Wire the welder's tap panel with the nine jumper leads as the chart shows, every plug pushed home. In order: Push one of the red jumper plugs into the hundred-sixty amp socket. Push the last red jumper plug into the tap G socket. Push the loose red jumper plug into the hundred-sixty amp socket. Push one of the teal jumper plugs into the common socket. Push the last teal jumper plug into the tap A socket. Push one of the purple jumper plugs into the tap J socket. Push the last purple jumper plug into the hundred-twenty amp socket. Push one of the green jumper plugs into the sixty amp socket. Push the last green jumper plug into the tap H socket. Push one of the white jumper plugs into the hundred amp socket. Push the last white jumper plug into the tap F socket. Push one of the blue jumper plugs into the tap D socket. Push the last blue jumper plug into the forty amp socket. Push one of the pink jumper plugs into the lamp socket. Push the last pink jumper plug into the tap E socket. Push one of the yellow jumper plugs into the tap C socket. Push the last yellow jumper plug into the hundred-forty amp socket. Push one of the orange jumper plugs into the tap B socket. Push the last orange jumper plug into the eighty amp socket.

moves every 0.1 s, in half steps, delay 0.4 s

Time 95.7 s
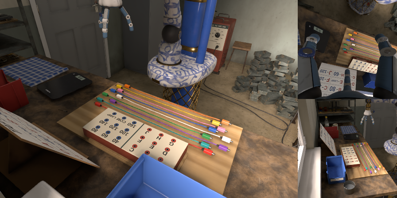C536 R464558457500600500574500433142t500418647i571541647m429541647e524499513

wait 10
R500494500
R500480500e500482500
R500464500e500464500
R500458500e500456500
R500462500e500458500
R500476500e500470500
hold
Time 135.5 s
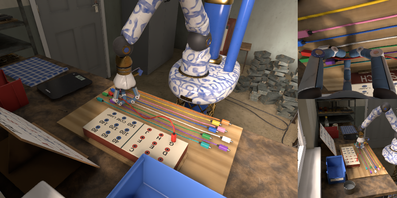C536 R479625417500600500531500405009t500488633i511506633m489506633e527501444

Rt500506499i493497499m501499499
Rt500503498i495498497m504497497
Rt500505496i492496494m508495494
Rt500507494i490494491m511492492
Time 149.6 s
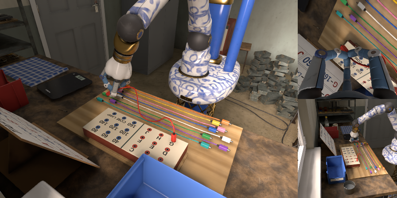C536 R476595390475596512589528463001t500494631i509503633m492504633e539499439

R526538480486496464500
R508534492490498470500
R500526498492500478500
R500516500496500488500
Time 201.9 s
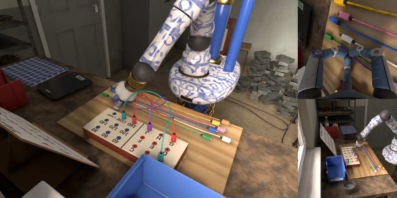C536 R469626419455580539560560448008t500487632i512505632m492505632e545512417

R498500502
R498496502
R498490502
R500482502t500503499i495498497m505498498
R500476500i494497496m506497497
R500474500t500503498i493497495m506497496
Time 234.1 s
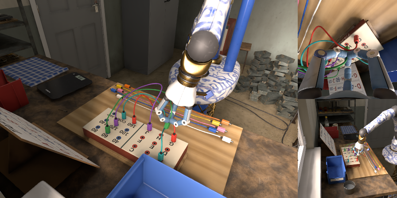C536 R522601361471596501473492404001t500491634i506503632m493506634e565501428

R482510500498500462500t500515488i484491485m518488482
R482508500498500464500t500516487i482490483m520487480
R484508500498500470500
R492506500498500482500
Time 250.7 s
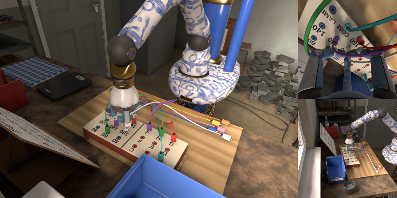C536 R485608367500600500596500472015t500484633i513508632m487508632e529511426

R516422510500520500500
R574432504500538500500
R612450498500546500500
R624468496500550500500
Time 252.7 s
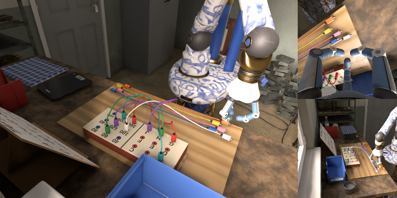C536 R576605366499600501496501400018t500483633i515508633m485508632e571498433

R498504500
hold
hold
hold
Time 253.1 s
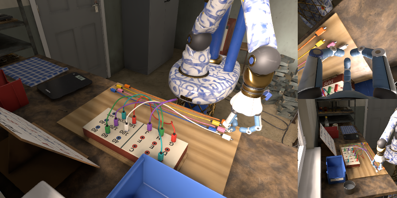C536 R579613366500600500492500400018t500483633i515508633m485508632e573500430

R508516496t500505500i495498500m504498500
R514532492
R510538492500498500500t500505500m504498500
R504534496t500505500i495497500m504498500
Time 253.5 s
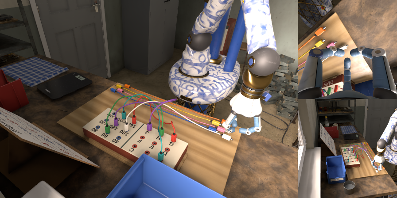C536 R578614366500600500492500400018t500483633i515508633m485508632e573500430

R500526500t500505500i496497500m504498500
R498520502t500505500i496497500m504498500
R496514504t500505500i495497500m504497500
R492506506m504497500
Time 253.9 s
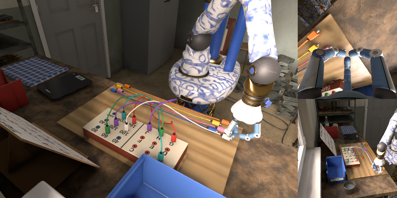C536 R581621365500600500493500400007t500489633i510506633m490506632e574504425

R482502508t500502499i497498498m502499499
R470500510t500504497i495497496m504497497
R466500510t500505497
R464500510m504497497
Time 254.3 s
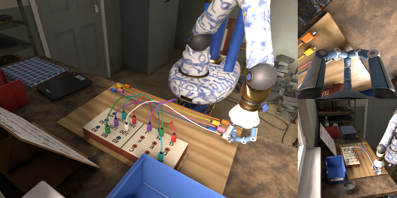C536 R580625365500600500493500400000t500493634i507504635m493504634e574505424

R466500512
R464500512
R464500512
R464500512t500503497m504498497
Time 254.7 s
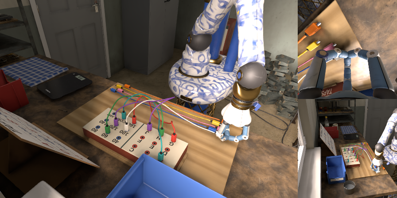C536 R573625367500600500493500400000t500494634i506504634m493504633e570504425

R466500510
R468500510
R480500508i495497496m504497497
Rt500503498i496498497m503498498
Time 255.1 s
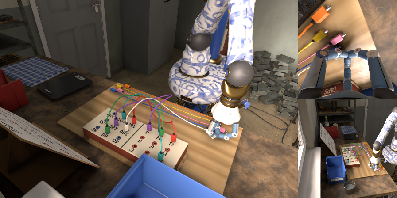C536 R564625370500600500493500400000t500494633i506504634m493505633e567502426

hold
R500500498
hold
R500498500t500502498
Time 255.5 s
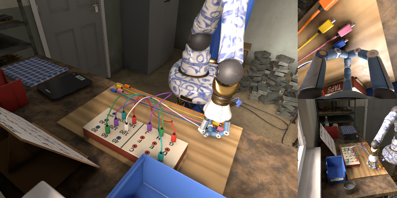C536 R560624371500600500493500400000t500494633i506504634m493504633e565502427

R498482502498502498500t500499498i499500497m501500498
R496464504496502494500t500493499i504503498m496502499
R490460514486504482500t500489500i508505499m492505500
R482470524478508470500i508505500
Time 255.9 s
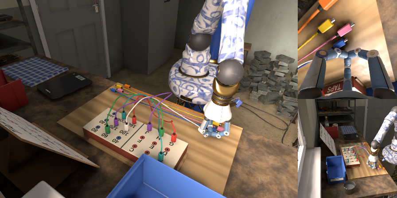C536 R560624371500600500493500400000t500494633i506504634m493504633e565502427

R474480530470510462500
R472488534466510458500t500499500
R474492532468510460500i501500500m499500500
R478494526474508466500
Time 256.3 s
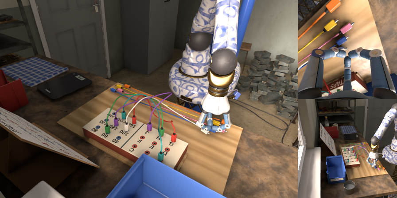C536 R559617374512599490489492401014t500484633i512508632m488508632e558496436

R484496518480506474500
R488498512484506480500t500501500i499499500m500499500
R492498506490504488500
R496498504496500494500
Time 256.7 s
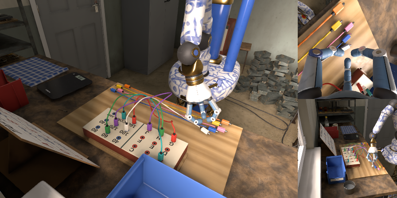C536 R554614379537587467477475406019t500483633i515509632m485509633e543494447

hold
hold
hold
R508520494e492510480
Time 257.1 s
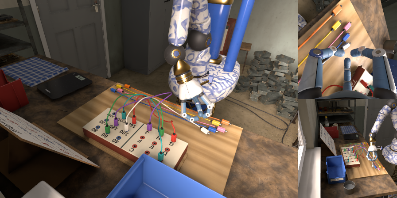C536 R552614381544580460472470409018t500484633i514509632m485508633e537495449

R514540490500498500500
R512542490
R508534494
R504524498
R500518500
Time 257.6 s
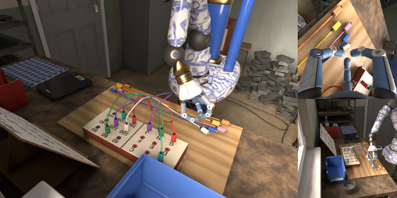C536 R554617380545580460472470409017t500484633i514509632m485508633e535497444

R500512500
R500508500
Rt500498501
R498506498
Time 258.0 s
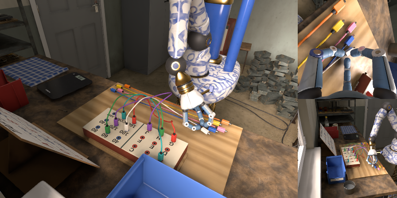C536 R555624379545580460473470409017t500484633i514509632m485508633e530501440

hold
Rt500497502
Rt500500502i498498500m502499500
Rt500503501i496497500m504498500
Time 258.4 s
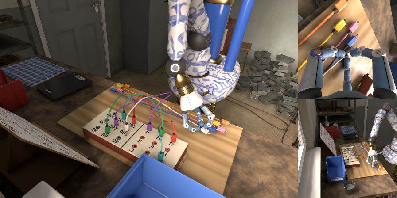C536 R555625379545580461473470408016t500485631i514509632m485508633e530501440

hold
Rt500503501i496498500m504497500
Rt500499501i496498500m504497500
Rt500501500i498499499m502498498
Rt500503499i495497497m505497496
hold
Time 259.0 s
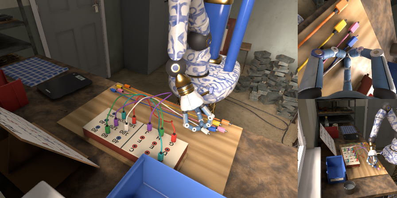C536 R556625380545580461473471408010t500487632i511506632m488507633e530501440

Ri495498497
Rt500503499
hold
hold
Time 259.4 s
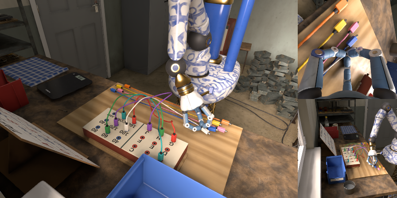C536 R555625380545580461473470408008t500487632i510505632m489506633e530501440

hold
hold
hold
hold
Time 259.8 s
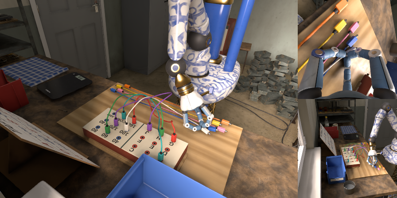C536 R555625380545580461473471408006t500488632i508504630m490506632e530501440

R498502496
R498496496
R498488494t500503498m503498498
R498482496t500504498i498499499m504498498
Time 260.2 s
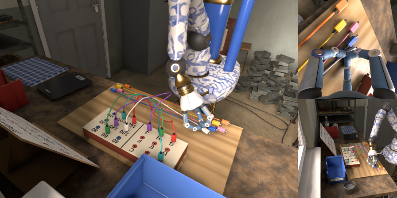C536 R555625380545580461473470408006t500488632i507504630m490505632e530501440

R500476500t500503499i497498499m504498498
R500476502t500503498i496498498m505498497
R500486500t500502502i499500503m502499502
Rt500503502i498500503
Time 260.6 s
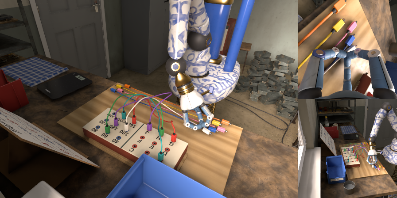C536 R555623379545580460473470409001t500490631i506503629m493504630e532500441

Rm503499502
Ri499500500m502499499
Rt500503498i496498498m505498497
R500498500t500504497i496497497m505497496
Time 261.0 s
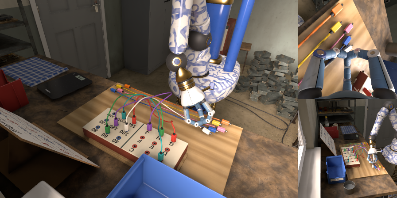C536 R555619379545580460473470409000t500491633i506503632m493504633e534498443

hold
hold
hold
hold
hold
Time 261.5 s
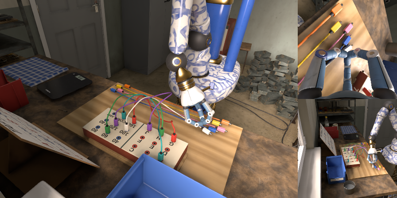C536 R555619379545580460473470409000t500492634i506503633m493504633e534498443

hold
hold
Rt500503498i497498498m503498497
Rt500499498i501500498m500500498
Rt500494499i506503499m495503499
Rt500491500i509505500m492504500
Rt500493500m493504500
Ri504503501
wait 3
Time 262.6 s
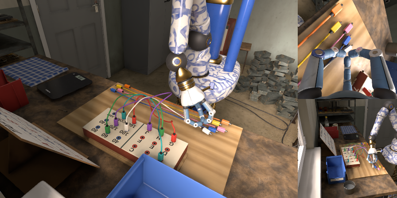C536 R555619379545580460473470409016t500484633i514508632m486507633e534498443

hold
R488480510
R480462516
R488470514
R496490504
hold
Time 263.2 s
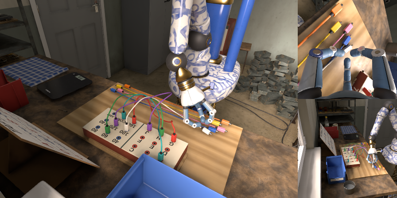C536 R554618380545580460473470409017t500483633i514508633m485508632e535497445

hold
hold
hold
hold
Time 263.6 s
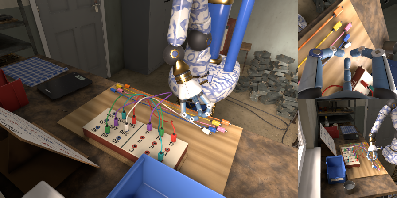C536 R552614381545580460473470409017t500483633i514508633m485508632e538495448

R512518490500494500500
R522536482500490500500
R518540484
R510534492
R504526498
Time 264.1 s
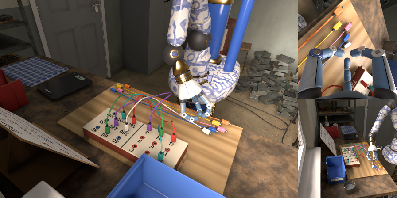C536 R553615381546580461475470408017t500483633i514508633m485508632e537496446

R500518498
R500512500
R500508500
R498506500
